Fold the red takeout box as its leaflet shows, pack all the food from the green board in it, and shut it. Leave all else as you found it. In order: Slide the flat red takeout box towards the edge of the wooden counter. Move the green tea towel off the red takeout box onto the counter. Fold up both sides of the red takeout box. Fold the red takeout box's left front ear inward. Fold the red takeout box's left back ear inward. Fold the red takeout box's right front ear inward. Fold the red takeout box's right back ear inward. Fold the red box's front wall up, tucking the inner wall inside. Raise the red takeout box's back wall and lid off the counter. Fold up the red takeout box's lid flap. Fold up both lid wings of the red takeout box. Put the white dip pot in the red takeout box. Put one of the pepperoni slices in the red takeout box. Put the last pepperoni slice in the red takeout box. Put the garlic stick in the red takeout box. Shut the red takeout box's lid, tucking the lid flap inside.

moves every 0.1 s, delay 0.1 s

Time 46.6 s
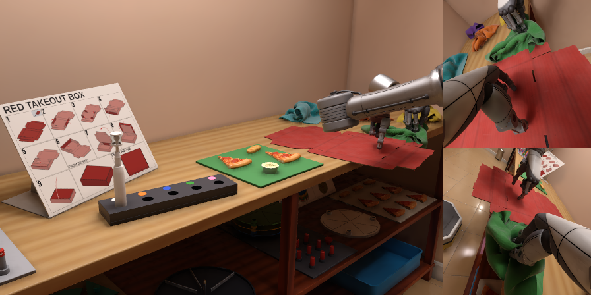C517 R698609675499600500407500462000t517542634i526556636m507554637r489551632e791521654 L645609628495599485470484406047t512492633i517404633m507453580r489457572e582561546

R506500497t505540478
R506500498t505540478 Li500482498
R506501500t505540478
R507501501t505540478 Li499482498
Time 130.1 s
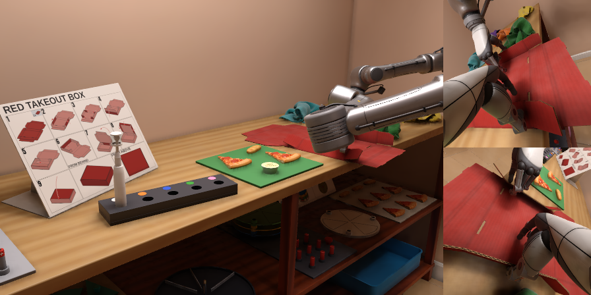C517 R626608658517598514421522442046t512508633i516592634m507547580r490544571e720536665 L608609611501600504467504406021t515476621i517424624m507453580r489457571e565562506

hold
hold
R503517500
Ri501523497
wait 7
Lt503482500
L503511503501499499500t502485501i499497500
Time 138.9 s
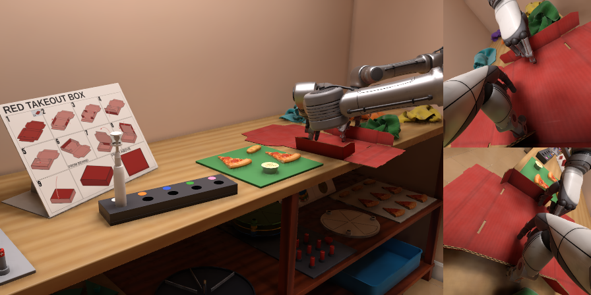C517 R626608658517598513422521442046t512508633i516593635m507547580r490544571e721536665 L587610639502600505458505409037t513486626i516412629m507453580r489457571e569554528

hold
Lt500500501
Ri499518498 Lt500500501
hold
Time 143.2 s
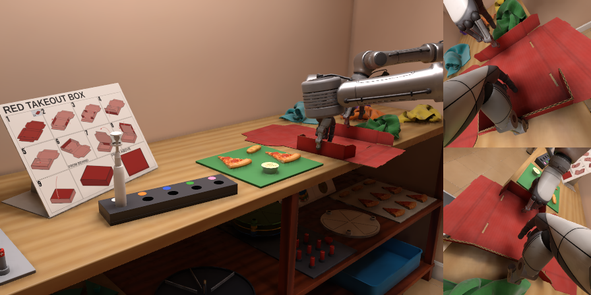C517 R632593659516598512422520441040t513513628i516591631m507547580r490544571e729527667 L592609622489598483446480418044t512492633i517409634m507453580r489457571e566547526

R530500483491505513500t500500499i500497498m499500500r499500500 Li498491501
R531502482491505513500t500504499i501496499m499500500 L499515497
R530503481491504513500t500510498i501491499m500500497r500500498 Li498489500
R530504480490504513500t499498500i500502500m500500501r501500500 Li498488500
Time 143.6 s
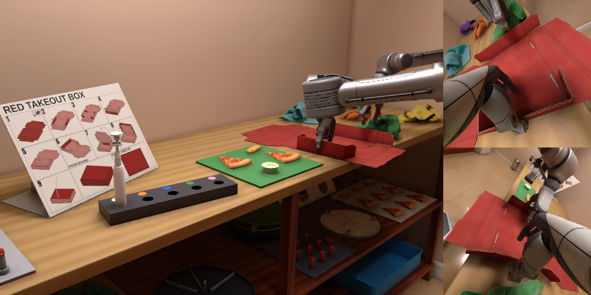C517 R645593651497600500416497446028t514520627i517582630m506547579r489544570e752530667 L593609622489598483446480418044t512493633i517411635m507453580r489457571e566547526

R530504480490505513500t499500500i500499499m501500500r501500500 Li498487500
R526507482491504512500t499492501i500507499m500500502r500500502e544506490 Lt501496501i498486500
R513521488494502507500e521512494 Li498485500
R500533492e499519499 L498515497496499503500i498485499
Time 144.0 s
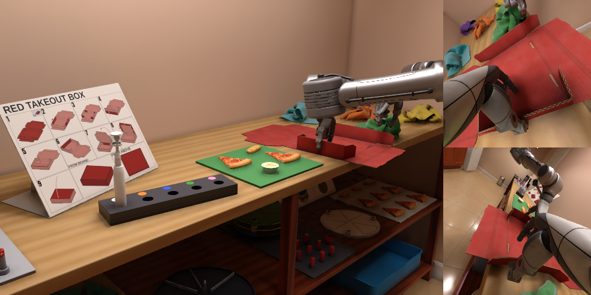C517 R655597643480597489415478452035t513515628i517586629m507547580r489544571e769533664 L593609622489598483446480418044t512492633i516410635m507453580r489457571e566547526

R489532488499500500500e488520502 L498516497i498484499
R484523482
R480512477501500499500 Li497483499
R476505477502500497500 Lt501496500i497482499
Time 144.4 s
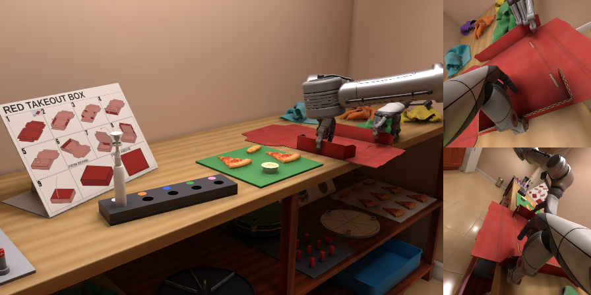C517 R649608636481598489415478452037t513514628i517587629m506547580r489544572e762541665 L593609622489598484446480418044t512492633i517410635m507453580r489457571e566547526

R470502485504500494500 Li497481498
R466502495505500492500t500500499
R466502507505500492500 Li497480498
R470502517504500492500t500501499 Li497480498
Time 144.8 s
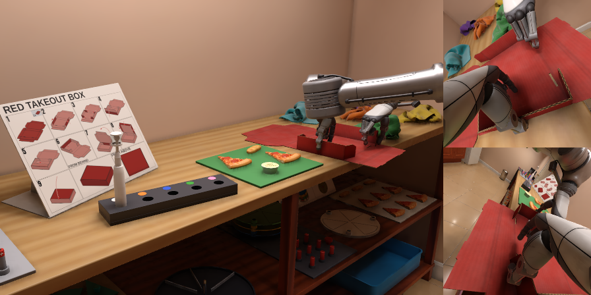C517 R636609633492600495414490451038t513513627i517587629m506547580r489544572e745544666 L593609622489598484446480418044t512491633i517409634m507453580r489457571e566547526

R478502525503500495500 L499515498t501497499
R486501528502500498500 Li497479497
R494500519i499500500
R495499509 Li496478497
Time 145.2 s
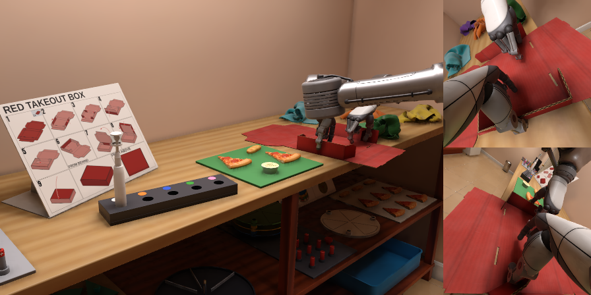C517 R629609643497600498413496450037t513515627i516587629m506547580r489544572e736542666 L592609622489598484446480418044t512491632i517409634m507453580r489457571e566547526

R481493512500500501500 Lt500498500
R468485521499500502500t500500501
R468476528498500504500e477493498 Li497478498
R475472533497500505500e483493498
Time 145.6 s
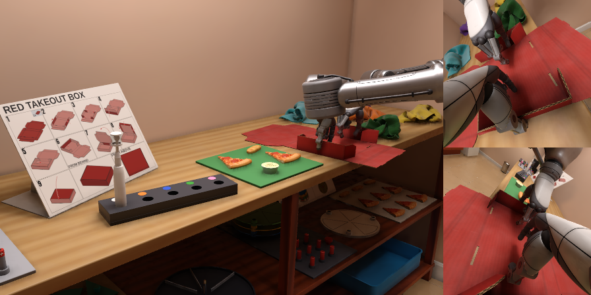C517 R618603651494600496413493450037t513514627i516587629m506547580r489544572e728541666 L592609622489598484446480418044t512491632i517408634m507453580r489457571e566547526

R482476540497500506500e486497498 Lt500499501
R487486546497501506500t500499500
R489493551498501505500 Li496477497
R490498554498500504500
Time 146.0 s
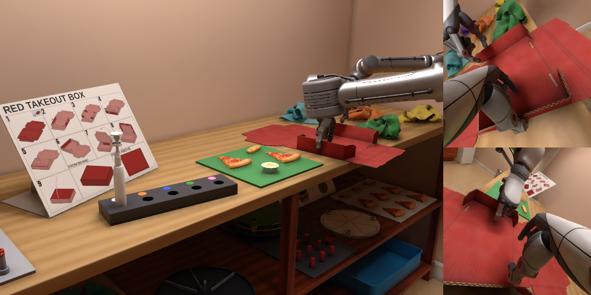C517 R611595670486599491414483451037t513514627i516587629m506547580r489544572e721542664 L592609622489598484446480418044t512491633i516409635m507453580r489457571e566547526

R490499554498500504500 Lt500499500i496476496
R492504548498500504500
R494520526 Li496475496
R497532505 L499514499i496475496
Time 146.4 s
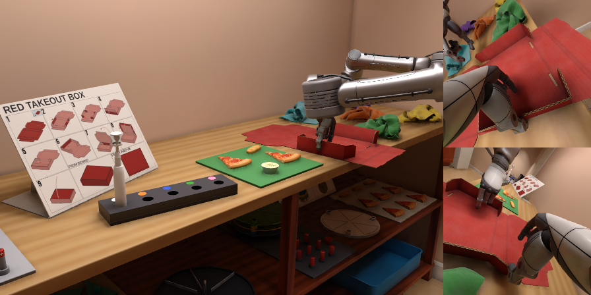C517 R608598687480597487416477451038t513514627i516587629m506547580r489544572e707545659 L592609622489598484446480418044t512491633i516409635m507453580r489457571e566547526

R499523499501501500500 Lt500500499i496474495
R500508500
hold
Li496474495
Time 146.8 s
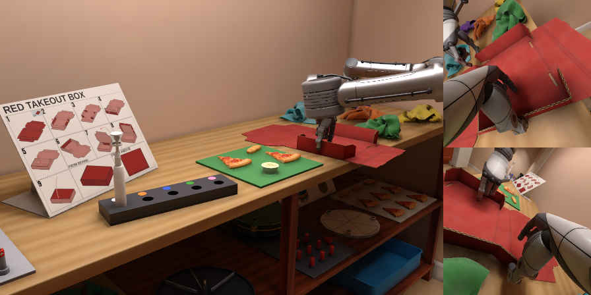C517 R607604687480597488415477452038t513514627i516587629m506547580r489544572e707548659 L592609622489598483446480418045t512492632i516408634m507453580r489457571e566547526

hold
Li496474495
R499502502 Lt500500501
hold
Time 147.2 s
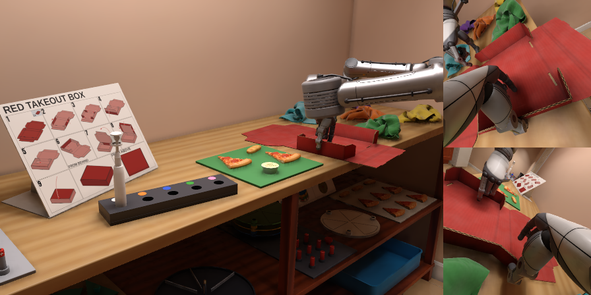C517 R607604687480597488415477452038t513514627i516587629m506547580r489544572e706548658 L592609622489598483446480418045t512492633i516407634m507453580r489457571e566547526

hold
R501501501
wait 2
R491508493e489500496 Li496475496
R481514485499500499500
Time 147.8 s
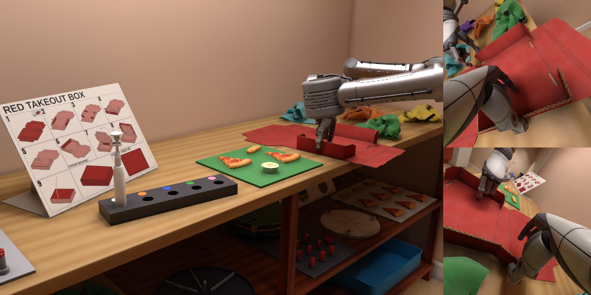C517 R607604687480597489415477452038t513514627i516587629m506547580r489544572e705548658 L592609622489598483446480418046t512492633i516407634m507453580r489457571e566547526

R474512481497500496500
R473506479497500493500t500501500 Lt500499499
R480503472499500490500 Li496475496
R492502467502500489500
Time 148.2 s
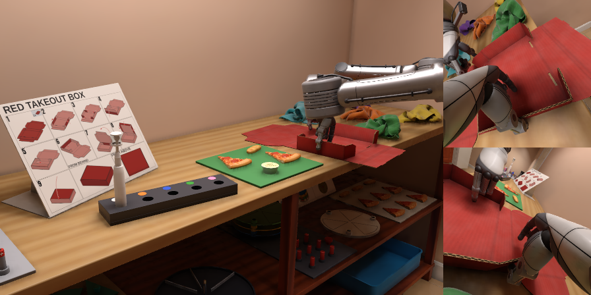C517 R596609678488598485414482453038t513513627i516587629m506547580r489544572e692547651 L592609622489598483446480418045t512492633i516407634m507453580r489457571e566547526

R506502467506499491500e523495514
R518503470508499494500e536492520 Li496476496
R528503478507500499500t500501499e543493522
R532502487505500503500t500501499
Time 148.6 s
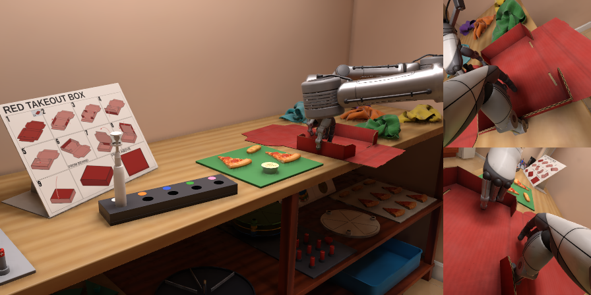C517 R601610665499600495413497451037t513514627i516587629m506547580r489544572e706544659 L592609622489598483446480418045t512492632i516407634m507453580r489457571e566547526

R522501495 Lt500500501
hold
L499514499
Rt500499501 Li496476496
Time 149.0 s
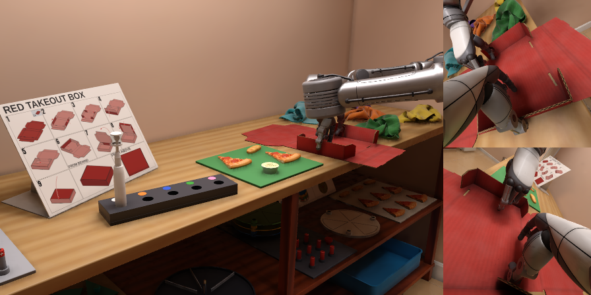C517 R608610662497600498413496451036t513515626i516587629m506547580r489544572e714544662 L592609622489598483446480418046t512492633i516407634m507453580r489457571e566547526

R501501501 Lt500499500i496477497
Rt500499501
Rt500499500
hold
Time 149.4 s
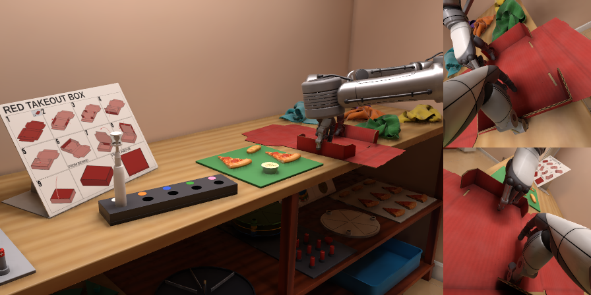C517 R608610662497600498413496451037t513515627i516587629m506547580r489544572e714544662 L592608622489598483446480418045t512492633i516407635m507453580r489457571e566547526

Rt500499500
Li497476496
Rt500499500
Rt500499500
hold
R501500498t499497502i500502502 Lt500499499
R509496485501499499500t498493505i500506505
R518490474502499498500i501505505 Li497475495
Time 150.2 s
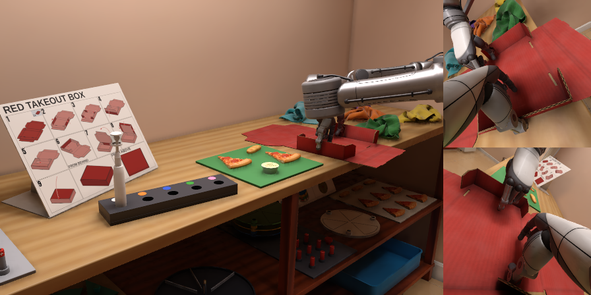C517 R608610661497600498413496451040t513512629i516589630m506547580r489544572e716543663 L592608622489598484446480418045t512492633i516407635m507453580r489457571e566547526

R518479478504497494500t499497503
R515472488506495489500t500501501e494470502
R516474500507494487500t500501500e494468501
R522482510506494488500e498476501
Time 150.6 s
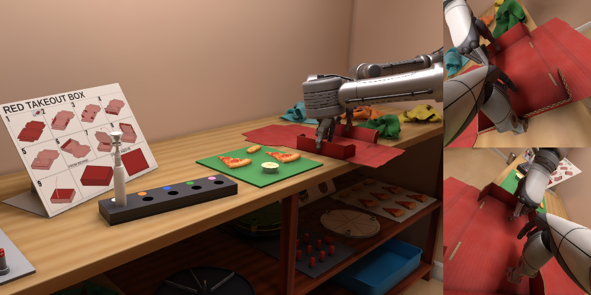C517 R616600653508600506416510446046t512508633i517593634m506547580r489544572e718532665 L592609621489598483446480418045t512491632i516407634m507453580r489457571e566547526

R530491520505494490500e508485502 L500514500i496476496e503503507
R532499527504495492500e513492503 Lt500500501
R519515516502497495500e506503501 Li496477497
R501526502
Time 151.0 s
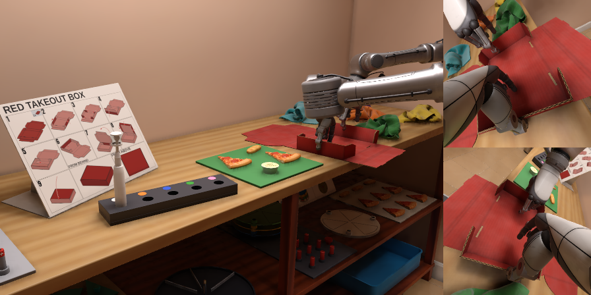C517 R629597661519597515423524442046t512508633i517593634m506547580r489544572e722528666 L592609621489598483446480418046t512492633i516407634m507453580r489457571e566547526

R492527492500499499500 Li497477497
R490519490 Lt500499500
R493510494
hold
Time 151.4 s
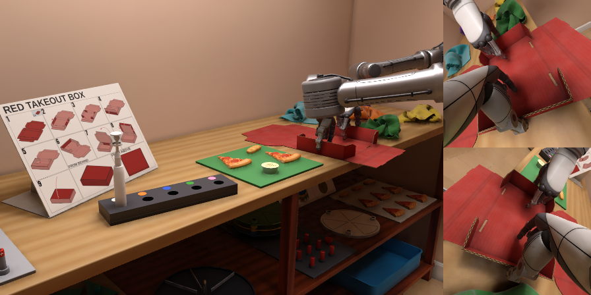C517 R626607658521597515424526441046t512508633i517593634m506547580r489544572e718533665 L592609622489598483446480418045t512492633i516408634m507453580r489457571e566547526

hold
hold
Rt500500501 L494496495
L490477490t500501501i497475497
